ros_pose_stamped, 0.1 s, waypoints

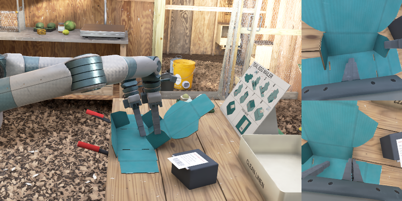R 731 -124 936, 16 -1 -99, -6 -100 0, 3. L 697 -3 867, 25 -35 -90, -6 -93 35, 0. Base. Camera 443 -1368 1510, 19 92 -33, 98 -19 5
right_pose: {position: {x: 0.7307, y: -0.1240, z: 0.9359}, orientation: {x: 0.996, y: -0.030, z: 0.081, w: 0.005}}
right_gripper: {position: 0.0030}
left_pose: {position: {x: 0.6966, y: -0.0029, z: 0.8673}, orientation: {x: 0.975, y: -0.007, z: 0.127, w: 0.181}}
left_gripper: {position: 0.0000}
base: {forward: 0.0000, left: 0.0000, turn_left: 0.000}

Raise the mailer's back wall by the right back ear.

right_pose: {position: {x: 0.7217, y: -0.1232, z: 0.9368}, orientation: {x: 0.994, y: -0.026, z: 0.110, w: 0.001}}
right_gripper: {position: 0.0041}
left_pose: {position: {x: 0.6971, y: -0.0023, z: 0.8534}, orientation: {x: 0.977, y: -0.008, z: 0.124, w: 0.175}}
base: {forward: -0.0001, left: 0.0001, turn_left: 0.001}
